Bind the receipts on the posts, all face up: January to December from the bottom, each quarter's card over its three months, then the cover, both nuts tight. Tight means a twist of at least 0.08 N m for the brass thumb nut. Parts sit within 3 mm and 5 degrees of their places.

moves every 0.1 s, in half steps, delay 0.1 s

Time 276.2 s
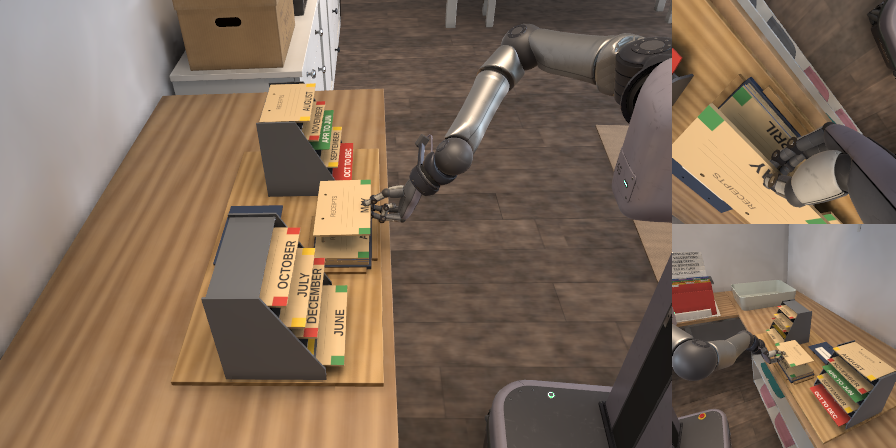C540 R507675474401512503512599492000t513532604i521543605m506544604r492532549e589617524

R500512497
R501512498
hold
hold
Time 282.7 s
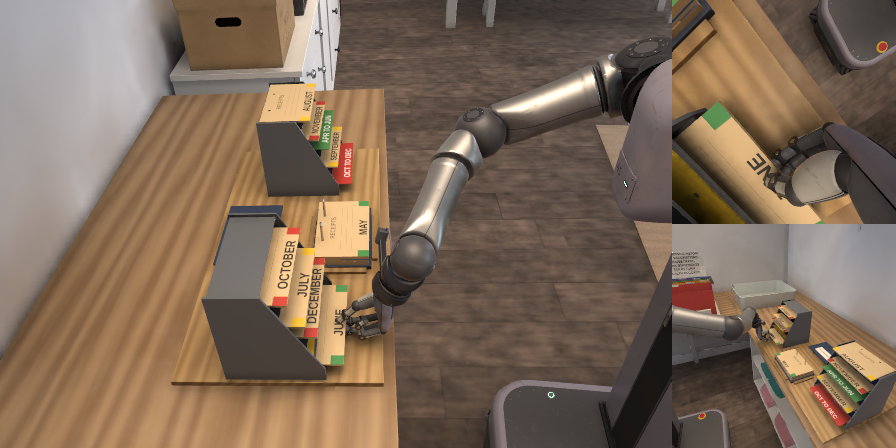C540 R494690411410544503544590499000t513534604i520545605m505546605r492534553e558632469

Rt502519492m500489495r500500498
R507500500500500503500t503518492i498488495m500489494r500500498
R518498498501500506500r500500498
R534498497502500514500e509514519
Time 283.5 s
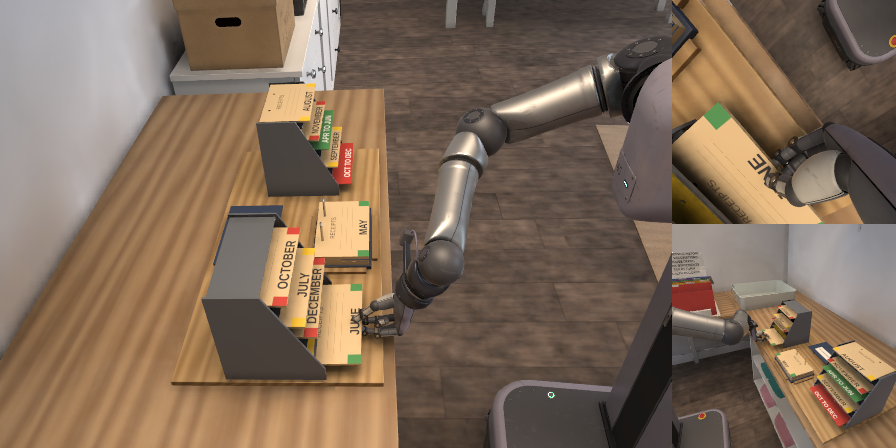C540 R501689411406535504535594500000t513534604i520545605m503545605r492534549e560634472

R634492498500502527500
R620484518499502522500
R590472553500502517500t502520491m500491496r500501499
R552460589501500513500
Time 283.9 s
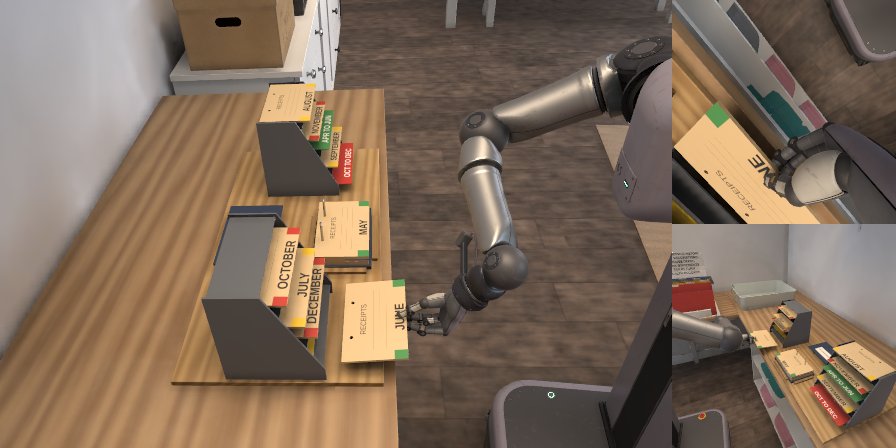C540 R522687411402518504518598499000t513533604i520544604m505544604r491535548e562638477

R520458616501500508500
R502460627501500506500
R491466632
R489470632501500506500
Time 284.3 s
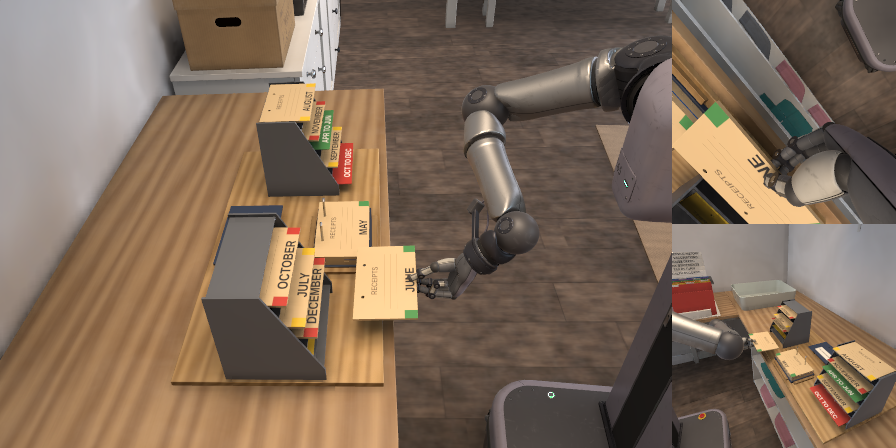C540 R526681429401514504514599500000t513533604i520544604m507544605r491536547e566634493

R487476634
R489478635
R492482635500502503500
R494486629500502503500
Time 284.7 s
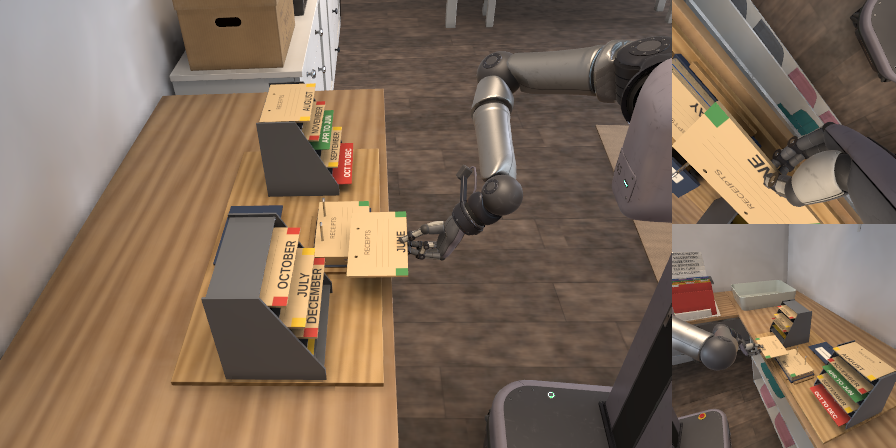C540 R523677451401512504512599500000t513533604i520544604m507544605r491536547e576625512

R499490615
R501494594
R502496573
R499498549
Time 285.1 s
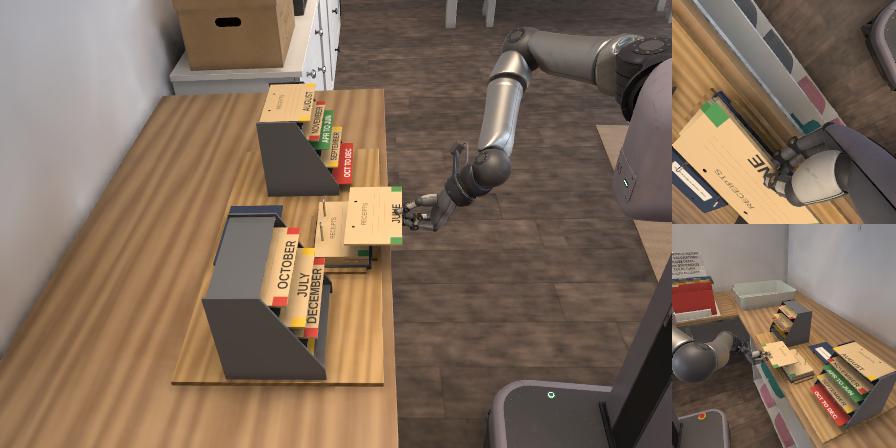C540 R523676469401511504511599500000t513533604i520544604m507544605r491536547e590618524

R500498527
hold
hold
hold
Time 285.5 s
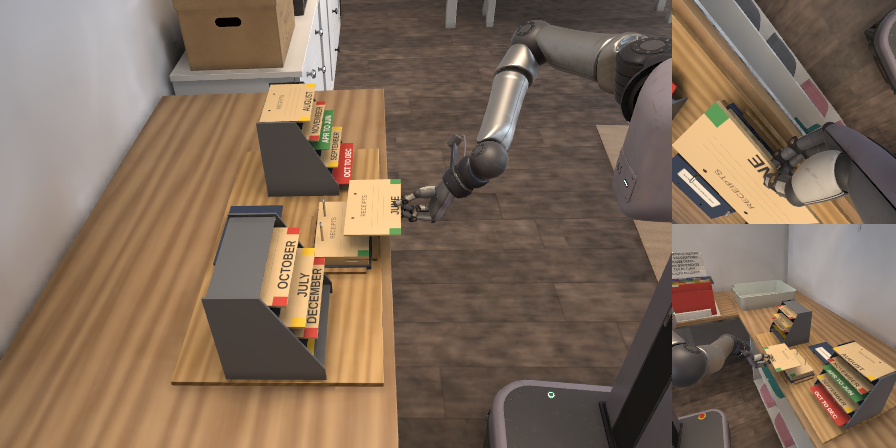C540 R523676474401511504511599500000t513533604i520544604m507544605r491536547e595616527

Rt503521490i497491496m498491495r500501500
Rr500498501
hold
Rm498492496
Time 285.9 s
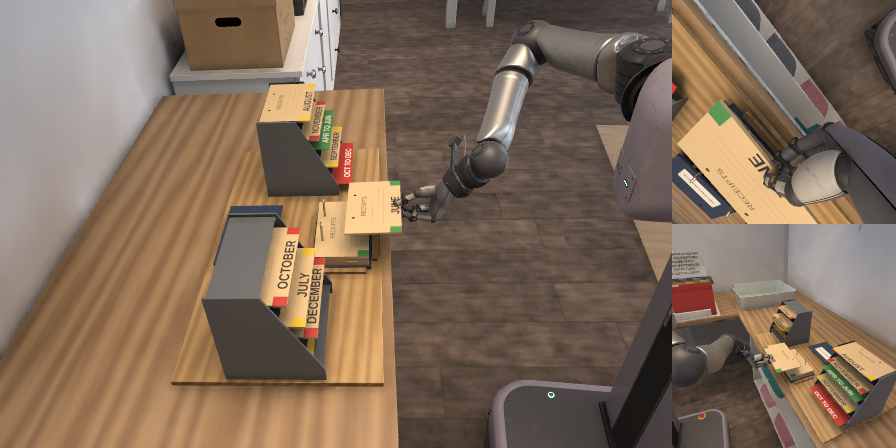C540 R523676474401511504511599500000t514533604i519545605m506544604r491535548e595616528

Rr500498501
hold
hold
hold
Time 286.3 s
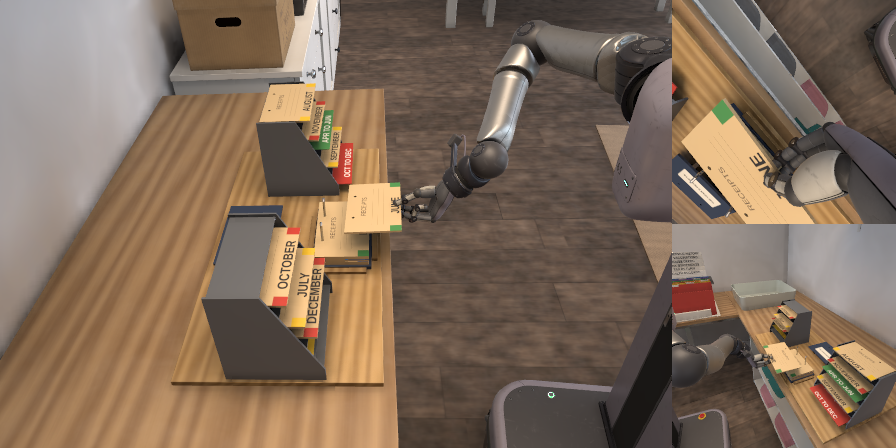C540 R523676474401511504511599500000t514533604i519545605m505544604r491532549e595616527

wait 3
R476492500510498503500e486506492
R453488500519496504500
R433490501519496504500
R428496500
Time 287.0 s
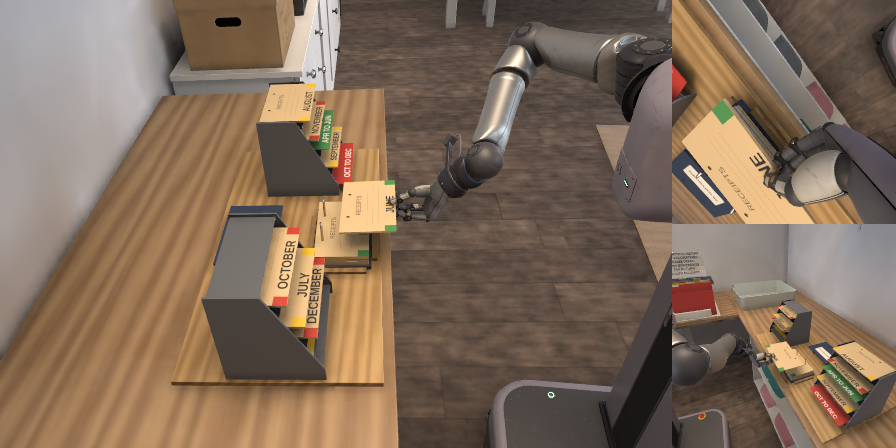C540 R519675474401509504509599505000t514533604i519545605m505544604r491532549e593617527

R434502502
R447504501
R463506500502500501500
R476506500
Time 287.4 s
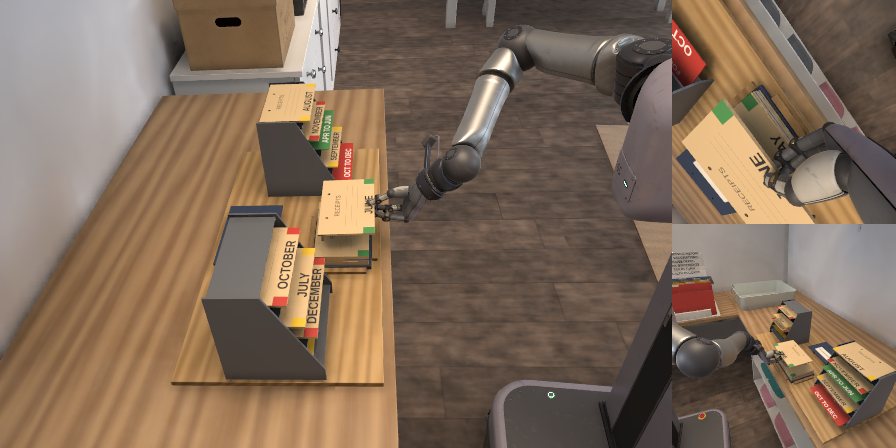C540 R509675474400508503509599509000t514533604i519545605m505544604r491532549e587617523

R487508498
R494510498
R500512497
R501512498
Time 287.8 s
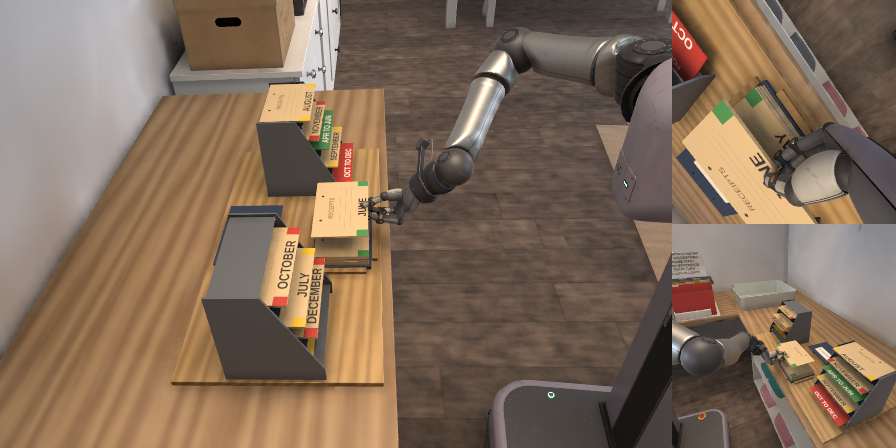C540 R506676474400508503508599510000t514533604i519545605m505544604r491532549e585617522

hold
hold
hold
R501500498
hold
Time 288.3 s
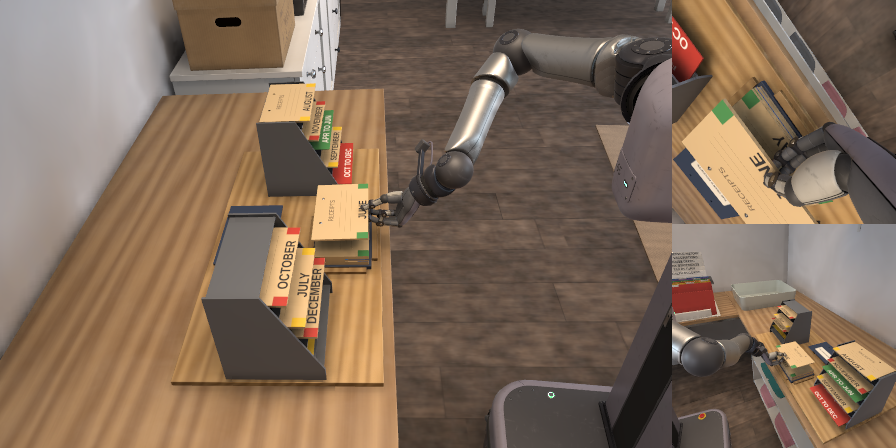C540 R506678474400508503508599510000t514533604i519545605m505544604r491532549e585618522

hold
R498504499500500493500
R498510499501500486500
R498514499500500480500
R500516497499500477500
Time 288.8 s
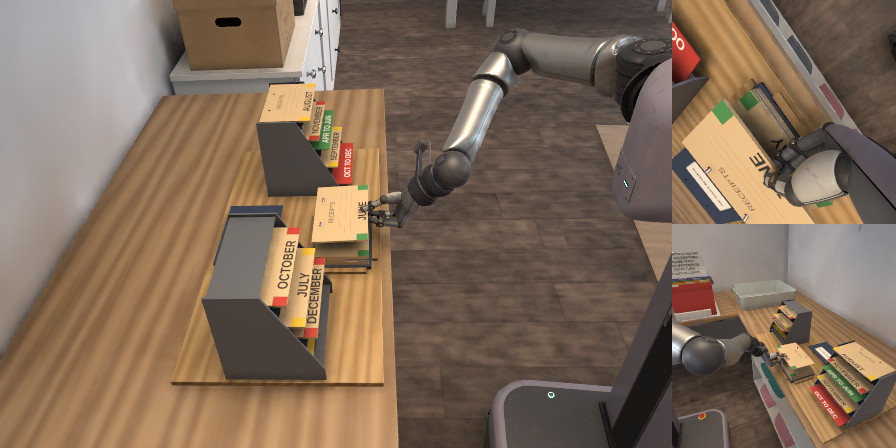C540 R506679474401512504513599510000t514533604i519545605m505544604r491532549e584618521

R498518499499500477500
R497516498499500477500
hold
R500504497
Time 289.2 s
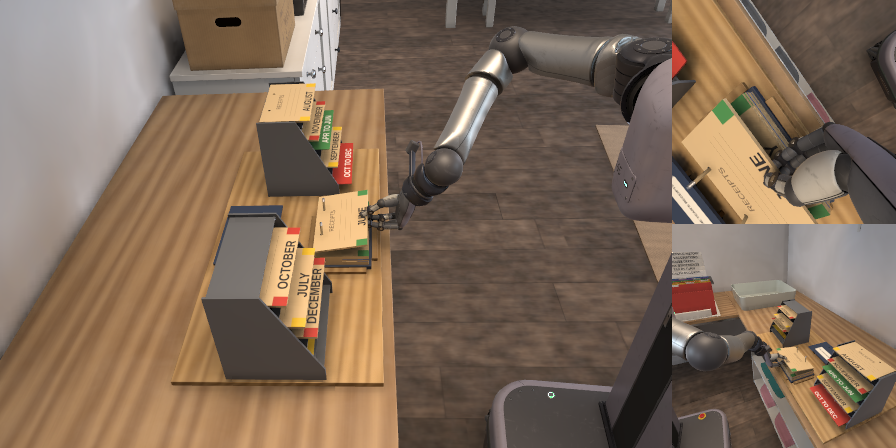C540 R506682474403524503525596509000t514533604i519545605m505544604r491532549e582616520

R500502497
hold
hold
hold
R506498499t501511496i499495498m500496498
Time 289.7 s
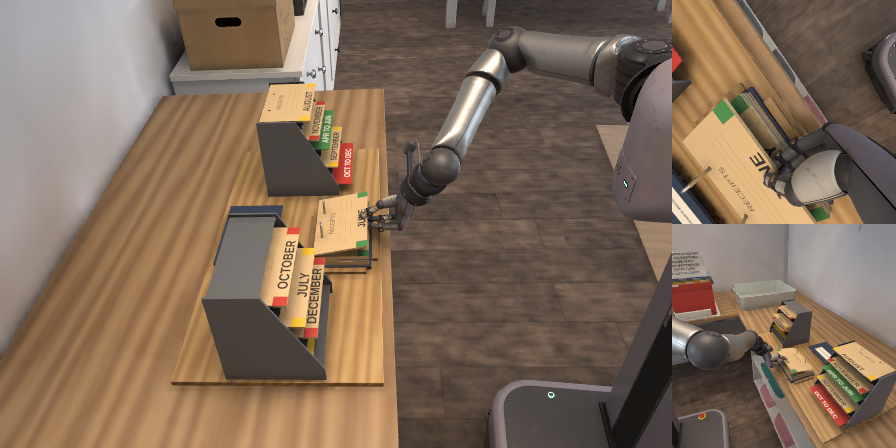C540 R506683474404527503527596509000t514533604i519545605m505544604r491532549e581616520

R513496499t500501500i500499500m500499500
R530494499500502500500t500499500i500501500m500502500
R546490501498504499500t500498500i500503500m500503500
R554488517494510495500t500498499m500503499
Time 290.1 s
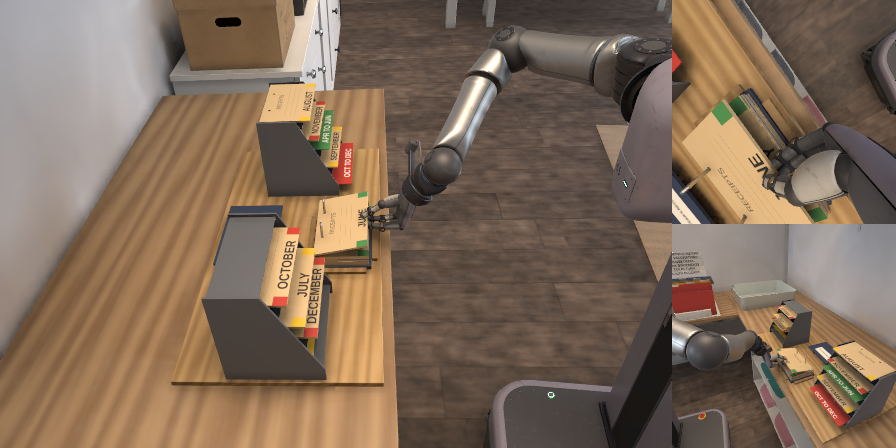C540 R507683474404527503527596509001t514531604i519546605m505545605r491532549e582616520

R549486538489518492500i500502500m500503500
R529482575485526489500t500498500i500502500m500503500r500501503
R508476605485528489500t499498501i501502500m500503501r500501504
R490468626487524493500r500501504
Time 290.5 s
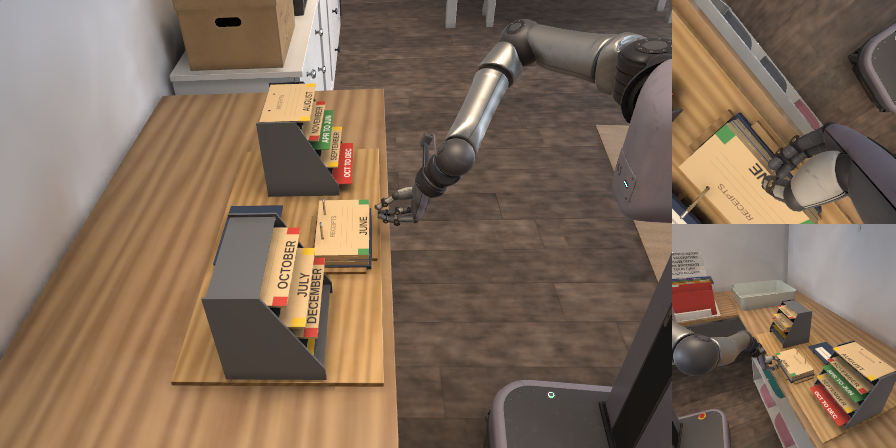C540 R514681478405530508530595504006t514530604i519549605m505548604r491532549e589614525

R479464635492520497500r500501504
R471462639497514498500
R467460641
R463460641498502496500e536488511
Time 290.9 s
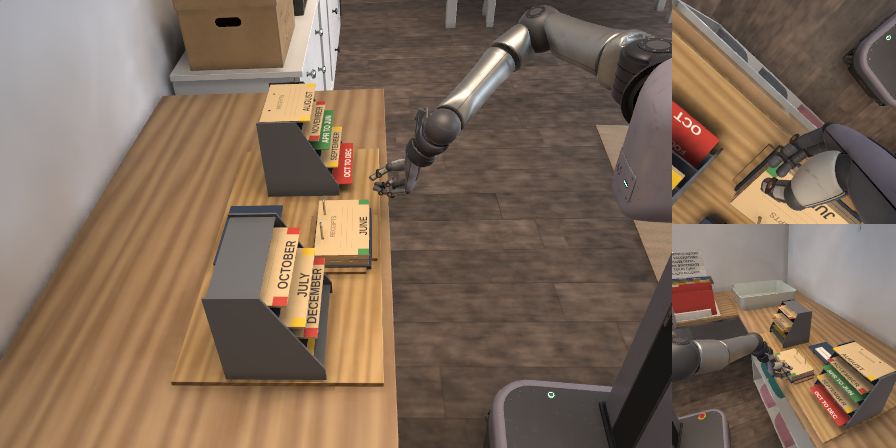C540 R512676501408534519534594493010t513528605i520550605m505550605r491534555e599609530

R458460640497496493500
R450460634498486489500
R443462624499478487500
R436466599498474489500
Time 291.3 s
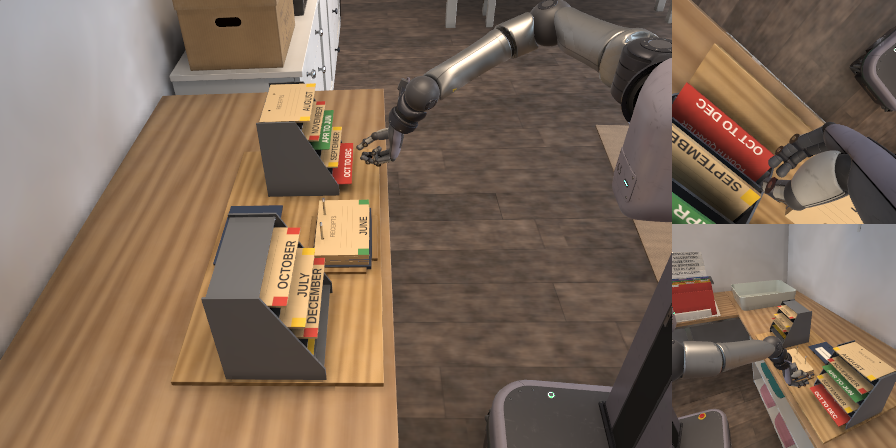C540 R505671523409538518537592492010t513528605i520550605m505550605r491534555e603607531

R433474572499476492500
R442482547499482494500
R453488528
R472492515501494498500
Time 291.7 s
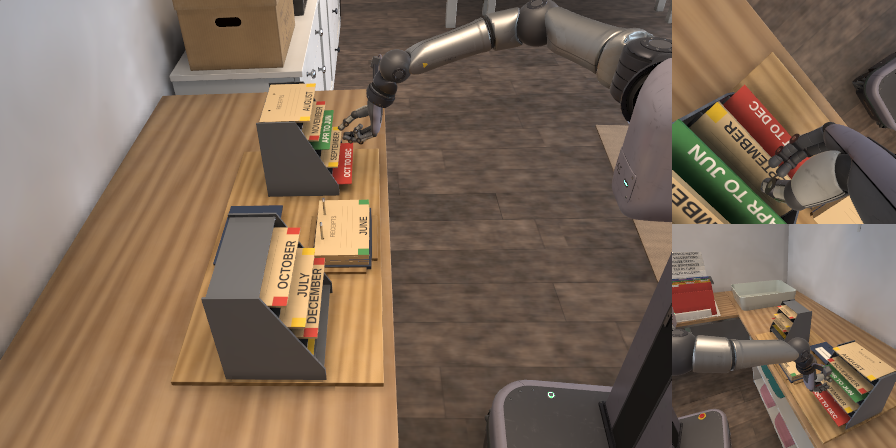C540 R495667537410543506543590497010t513528605i520550605m505550605r491534555e595606528

R486496505
hold
hold
hold
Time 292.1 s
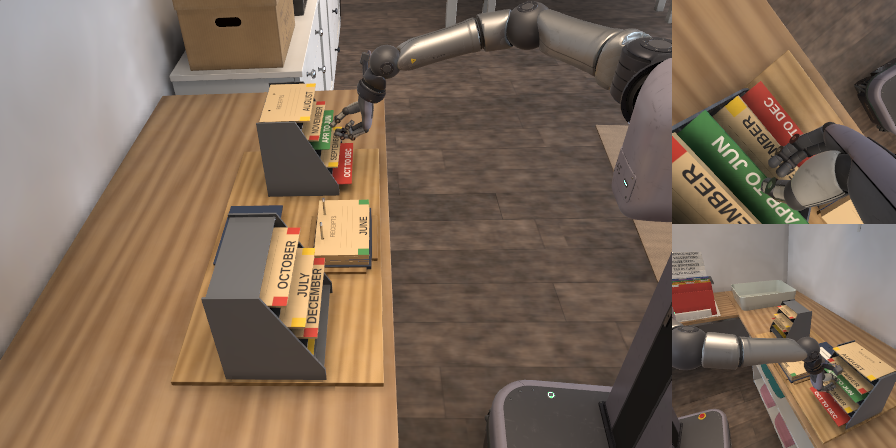C540 R491666539410544504544590498010t513528605i520550605m505550605r491534555e591607526

R494498501
R488498503
R480498503
R477498501
R483498500
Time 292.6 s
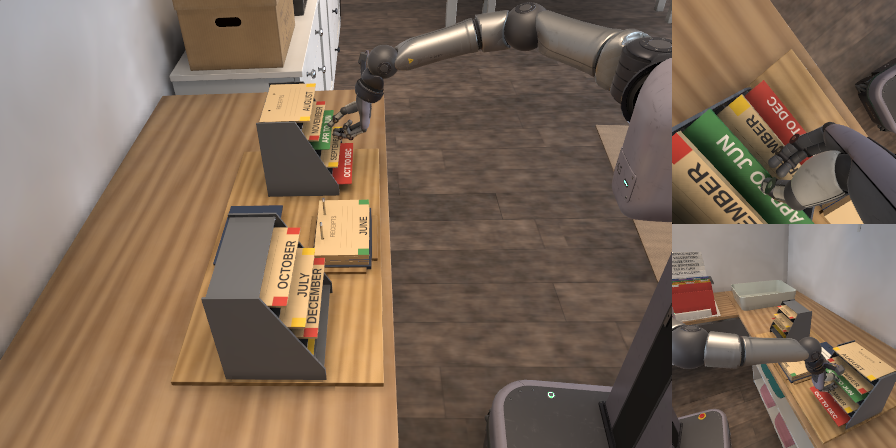C540 R490666539410544504544590498010t513528605i520550605m505550605r491534555e589607525

hold
hold
R501498498
hold
hold
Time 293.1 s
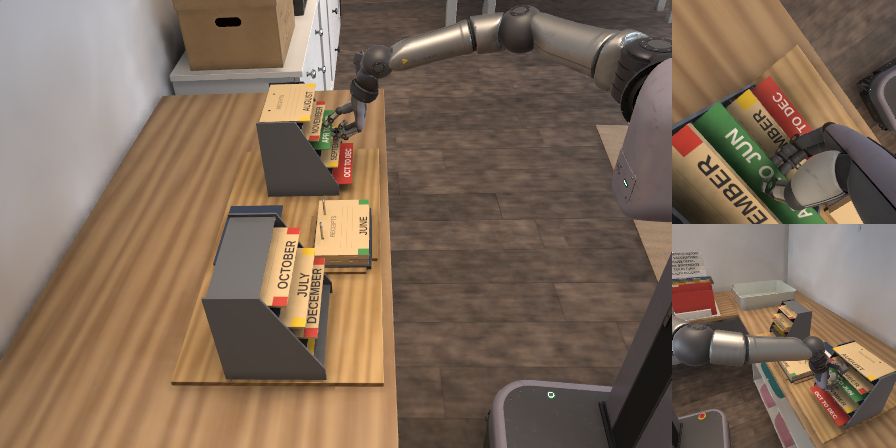C540 R487666539410544504544590498010t513528605i520550605m505550605r491534555e587607524

Rt500506500i500496500m500495500
hold
Rt500506500i500496500m500495500
Rt500505500i500496500m500495500
Rt500501500i500495500m500500499
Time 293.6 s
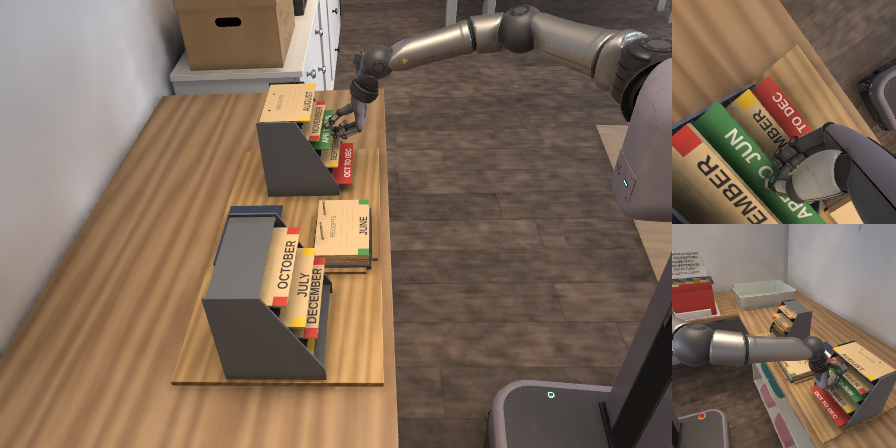C540 R487666539410544504544590498001t513532605i520547605m505546605r491534555e587607524

Rt500506497i499498499m500497498
R506498499500500503500t502515493i498495497m499494496r500500498
R517498497500500507500t503523489i498492495m499490495
R536498499502500514500t503522490i498490496m499489495r500500497
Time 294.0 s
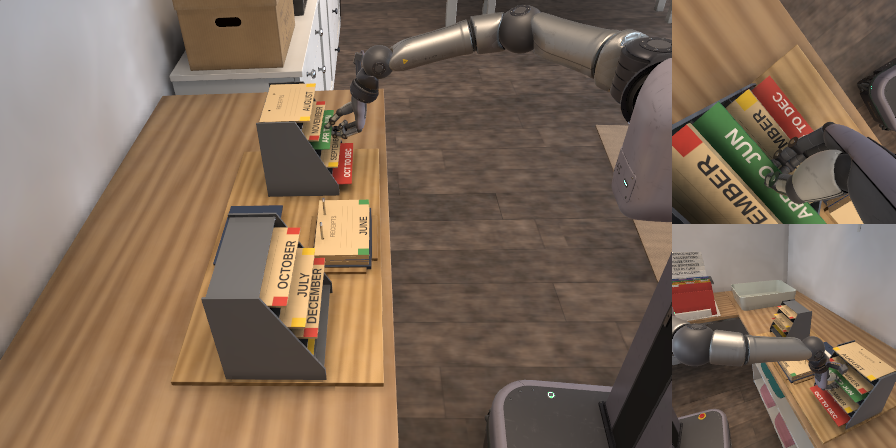C540 R488666539410543504543590498000t513535604i520546605m505546605r491534554e587607524

R555498495502500521500i498490496
R580498496502500528500m498489494r500500498
R605498492501500533500r500500498
R623498487501498533500r500500498
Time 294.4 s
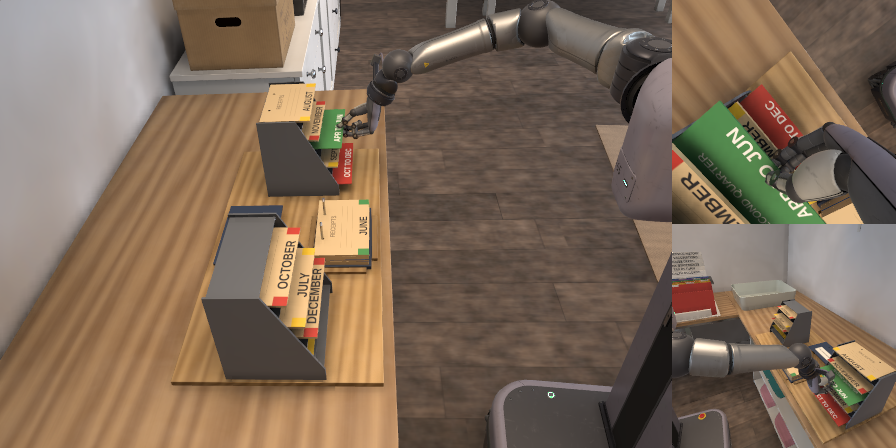C540 R494666539406535504535594499000t513536604i520545605m506545605r491534552e597607529

R634498481502498528500
R621502459501498523500r500501498
R594508427500498517500
R562516394499498512500
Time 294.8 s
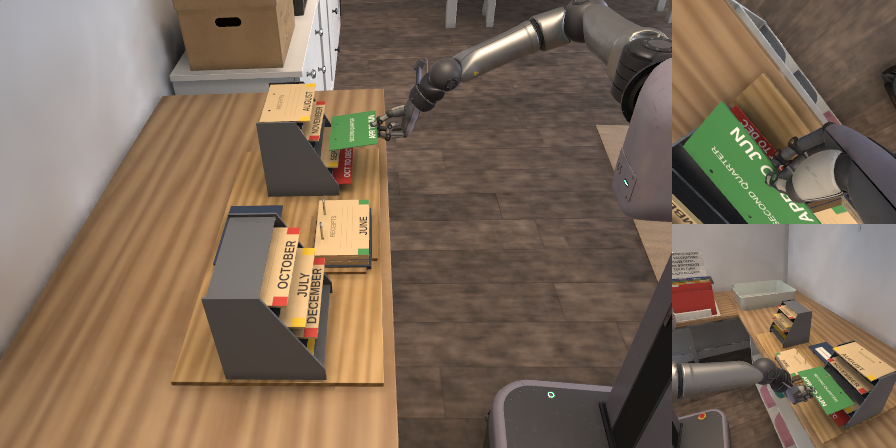C540 R516666537402518505518598500000t513535604i520545605m503544604r491535549e621608534

R534520374m501491496r500501498
R515522366499500504500
R508522363501500506500
R505524363
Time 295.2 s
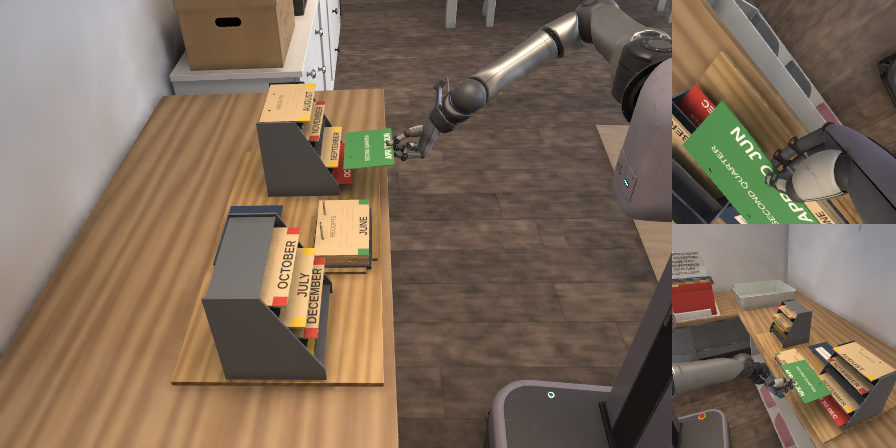C540 R522669518401514504514599500000t513535604i520545605m503544605r491536547e626609534

R505524363499500504500
R503522362498500506500e421522493
R502520361t501521490i497490495r500501500
R502516368
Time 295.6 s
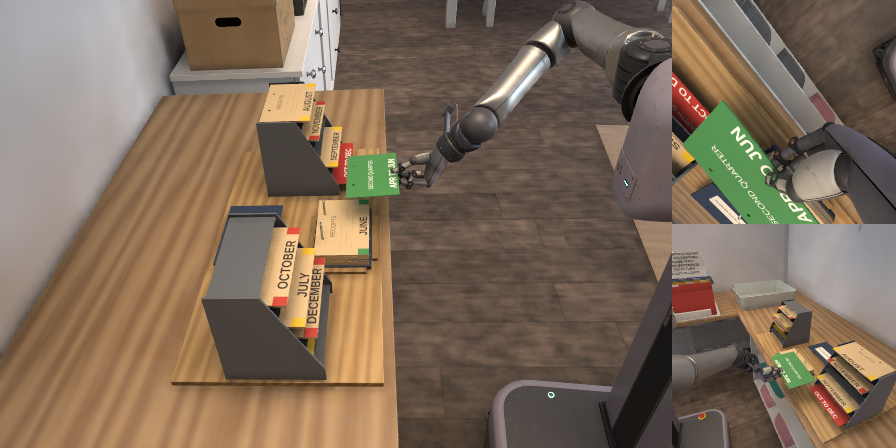C540 R523673497401512504512599500000t513535604i520545605m503544605r491536547e616610534

R498512380
R497508402
R496506423
R496502448
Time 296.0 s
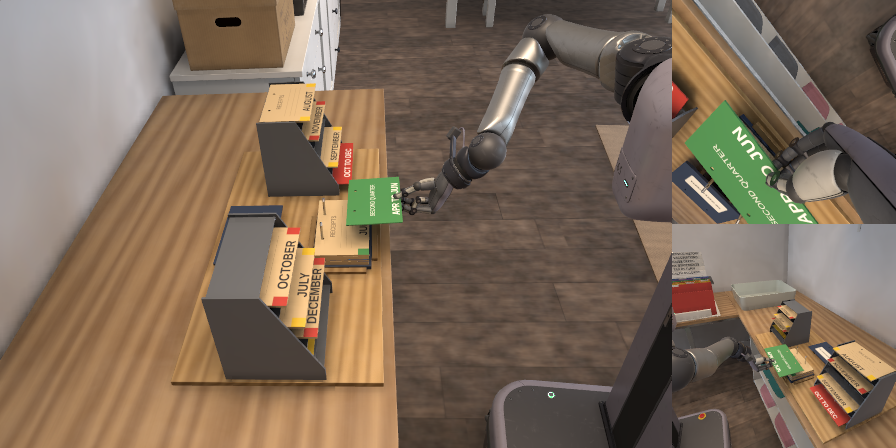C540 R523675478401511504511599499000t512535604i518545604m503544605r491537547e601615530

hold
hold
hold
hold
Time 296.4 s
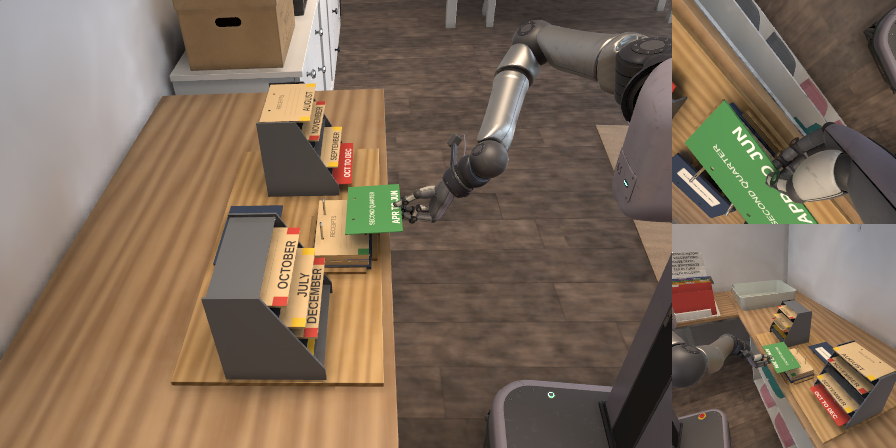C540 R523675474401511504511599499000t512535604i518545604m503544605r491537547e595616528

Rm501491495r500498501
hold
Rr500498501
Rr500498501
R501498498502500501500r500498501
Rr500498501
hold
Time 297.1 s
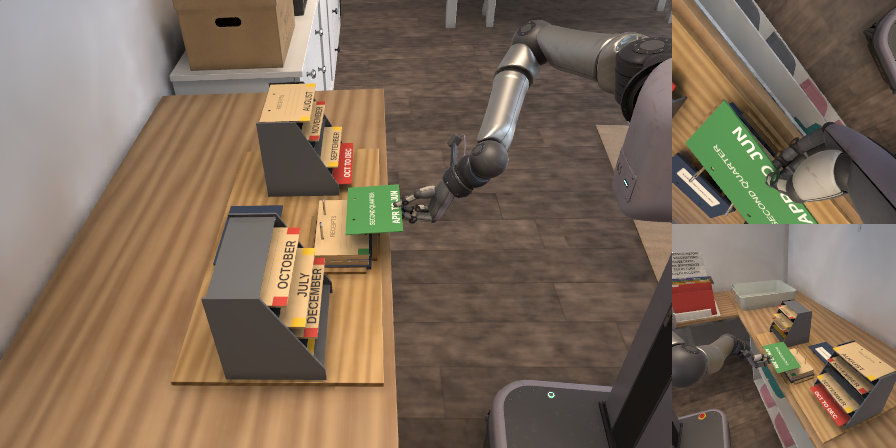C540 R523675474401511504511599499000t512535604i518545604m503544605r491533549e595616528

hold
hold
R476494500513502502500
R452490502524502505500
R433490504524502505500
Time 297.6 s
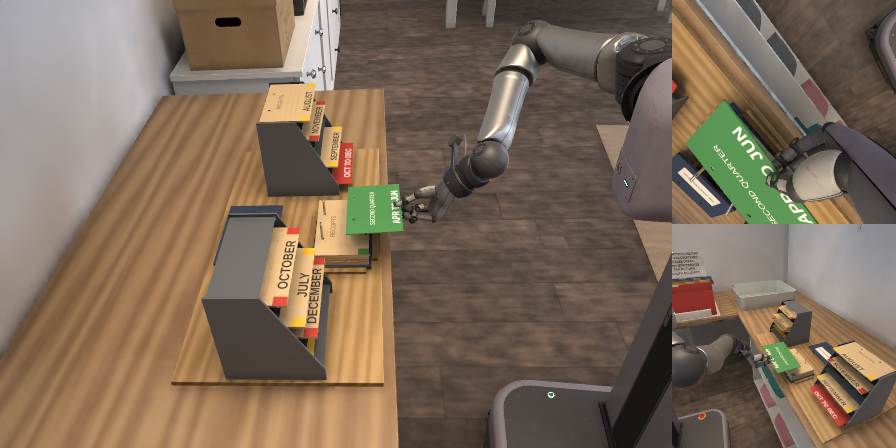C540 R522675474401510504510599501000t512535604i518545604m503544605r491532549e595617527

R429496503
R436500503
R447504501
R461506499
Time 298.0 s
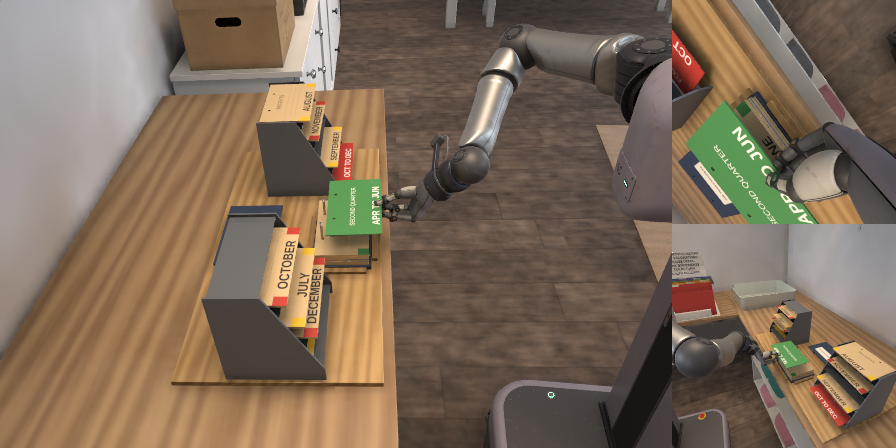C540 R512674474400508506508599511000t512535604i518545604m503544605r491532549e587616523

R476506500
R487508498
R496510499
R500510497
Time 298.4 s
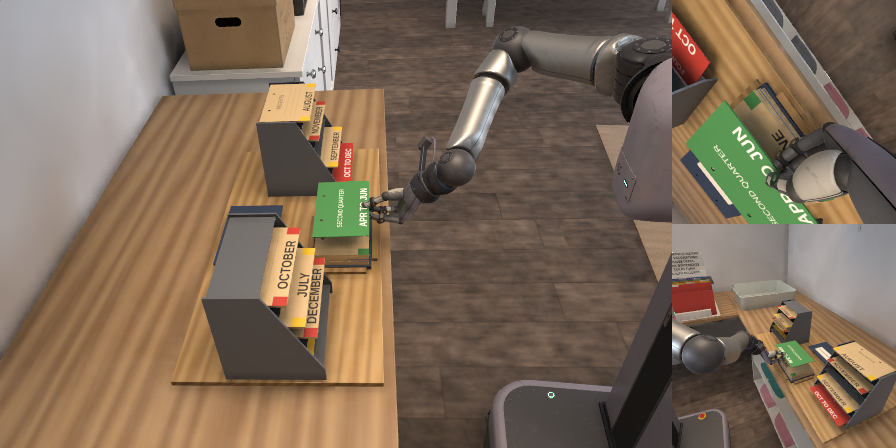C540 R507676474400508506508599511000t512535604i518545604m503543605r491532549e584617521

R501510498
hold
hold
hold
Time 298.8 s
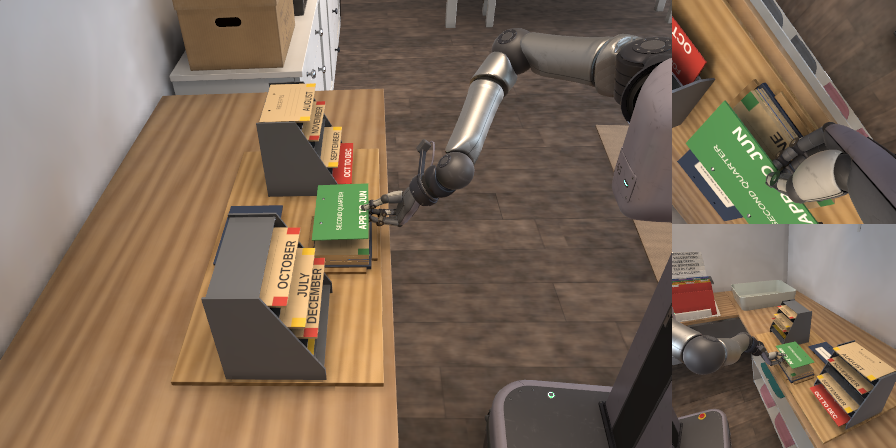C540 R506677474400508506508599511000t512535604i518545604m503543605r491532549e584617521

hold
R500506497500500490500
R498514499500500480500
R497518498499500470500
R497520498498500469500
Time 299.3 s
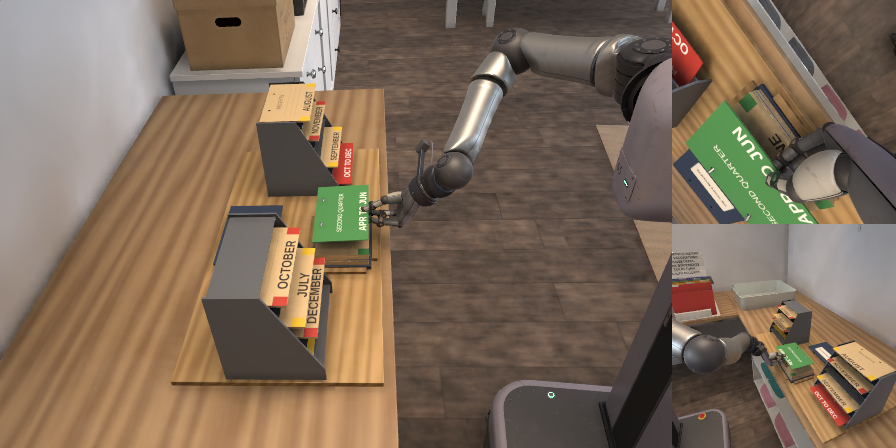C540 R506679475401511506512599511000t512535604i518545604m503543605r491532549e583617521

R497514498498500476500
hold
hold
hold
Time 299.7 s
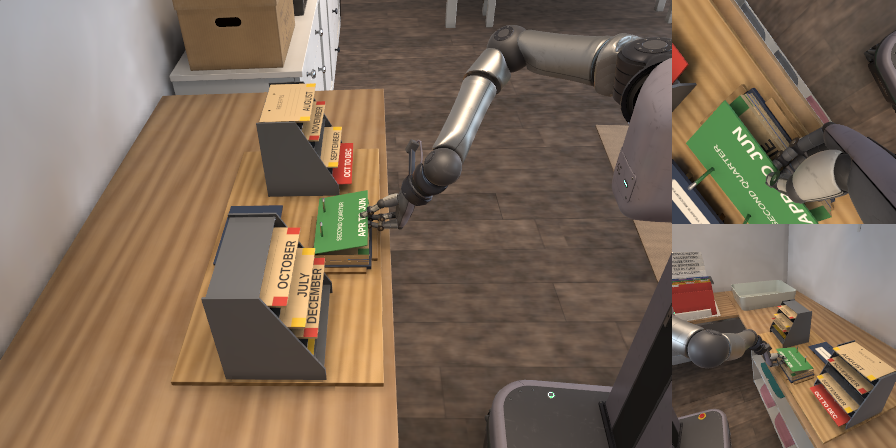C540 R506682474403525506525596510000t512535604i518545604m503543605r491532549e581615519

hold
hold
R506498499t501511496i500495498m500495498
R514498498t500501500i500499500m500499500e510504507
R530494497t500499500i500501500m500502500e518504513
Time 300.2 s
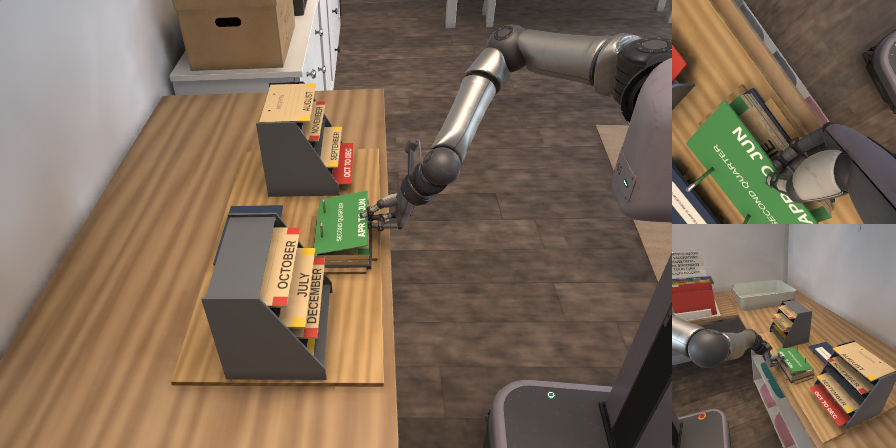C540 R506682474404526506527596510000t512535604i518545604m503544605r491532549e581615519

R546492491500500503500t500498500i500503500m500503500e522508514
R551490473501500513500t500497500i500504500m500504500
R545490448501500523500t500497500i499503500
R522488415502498528500t500497500i500501500m501503500r500501503
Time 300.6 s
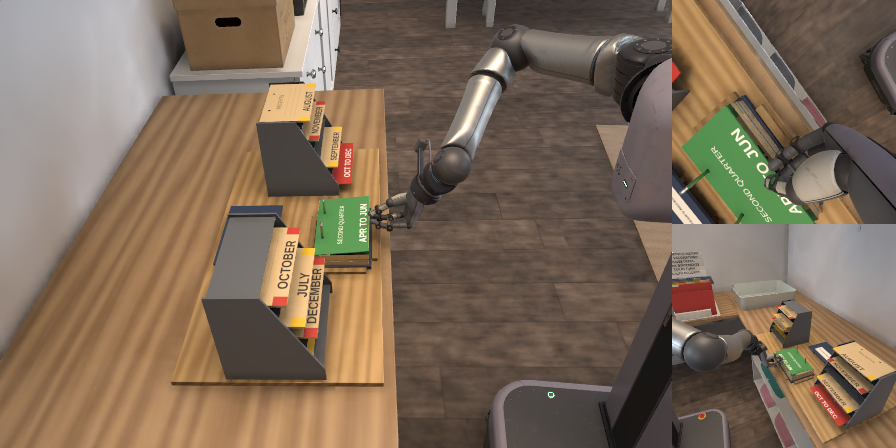C540 R511681474403524506525596510003t512532604i518548605m503547605r491532549e584616521

R499482386502498528500t501497500i501501500m502502500r500501504
R477476368504498522500i502501500m502502500r500501504
R466470359505500514500r500501503
R459466359r500501502
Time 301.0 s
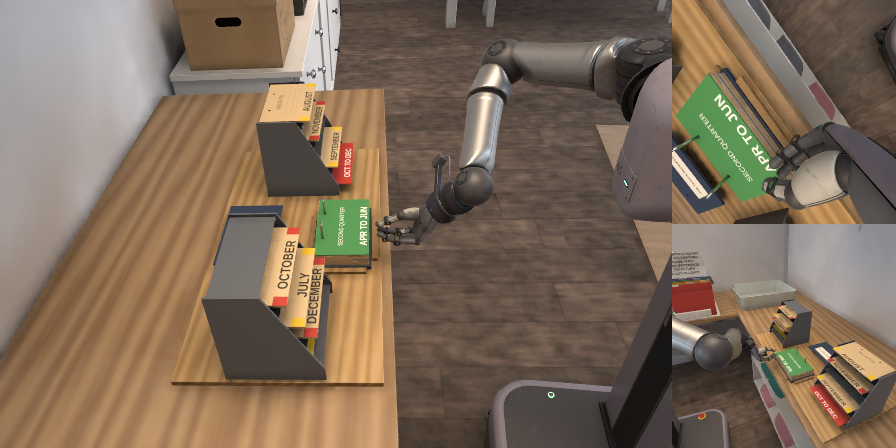C540 R513679459401510505511599511009t512529604i519550605m504550605r491533553e576621514

R455464361504500498500
R451462363500500490500r500500501e433504385
R447460365496502482500e441496383
R443462377491502471500e454494393
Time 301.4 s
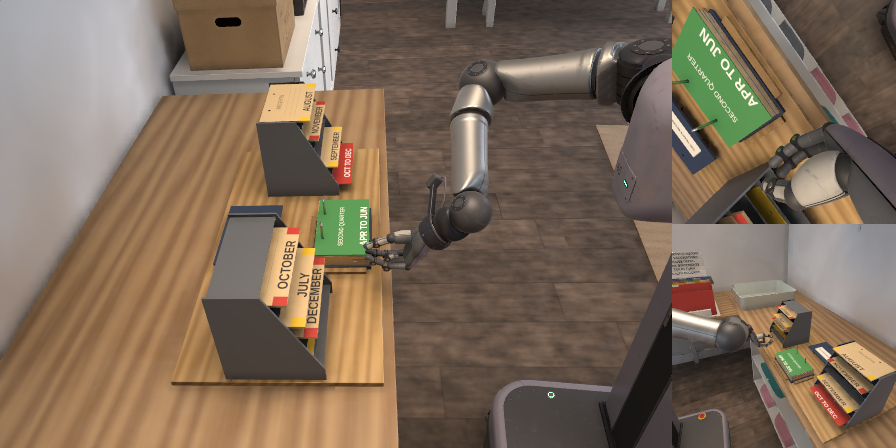C540 R506673437401509505510599513009t512528604i520550605m505551605r491534555e563623496

R441466391485504462500i500500501
R438470411482502457500
R440474430482502457500
R443478449484500461500
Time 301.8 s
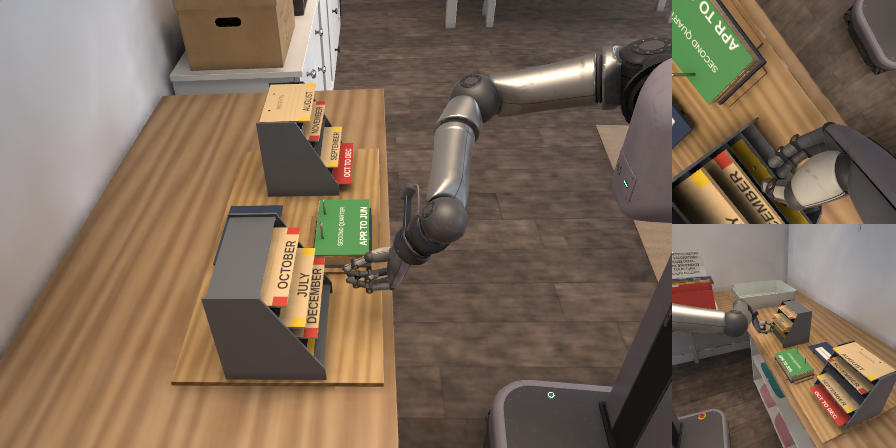C540 R497669419404527507527596507010t512528604i520551606m505551605r491534555e557622479

R449484465486500468500
R458488480490500476500
R469492488493500483500
R483494493495500489500
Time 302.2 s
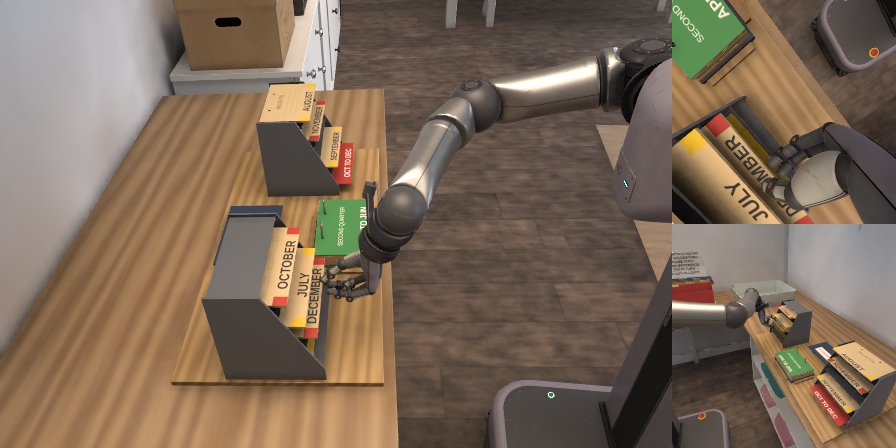C540 R489667412410544504544590500010t512528604i520550606m505551605r491534555e555619469

hold
hold
hold
hold
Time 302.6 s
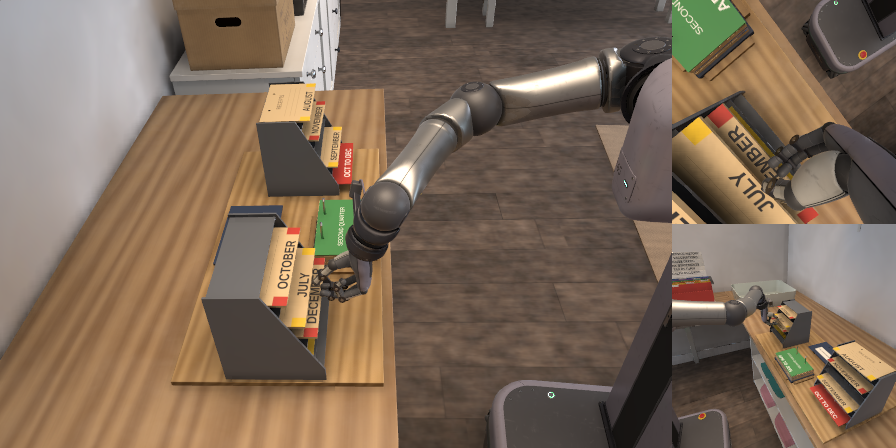C540 R486666411413550503550587498010t512528604i520550606m505551605r491534555e554619467

hold
R487498501
R473498503
R466498503
R469498502
R480498500
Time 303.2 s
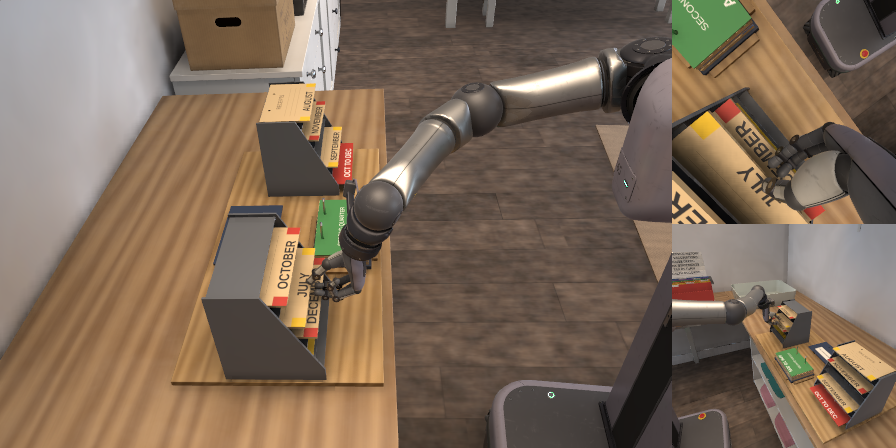C540 R483666411414550503550587498010t512528604i520550606m505551605r491534555e554618465

hold
hold
hold
hold
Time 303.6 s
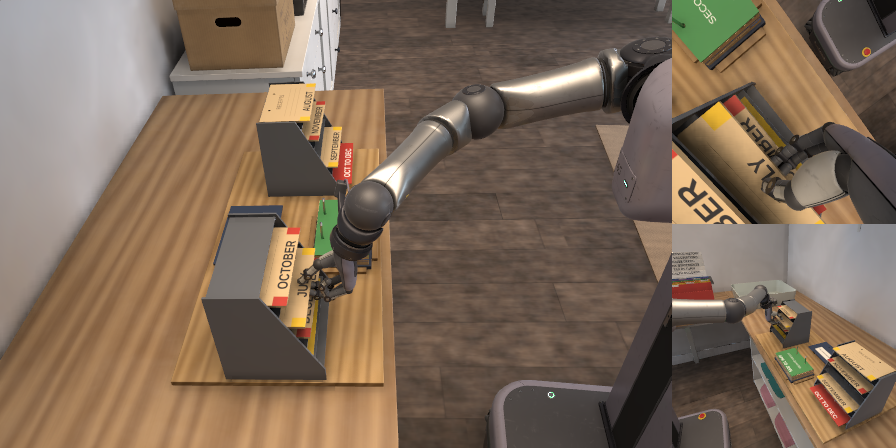C540 R480666411413550503550587498010t512528604i520550606m505550605r491534555e554618463

Rt500505500i500494500m500495500
hold
Rt500505500i500493499m500495500
Rt500501500i500497499m500499500
Rt501510497i499494498m500497498r500500499
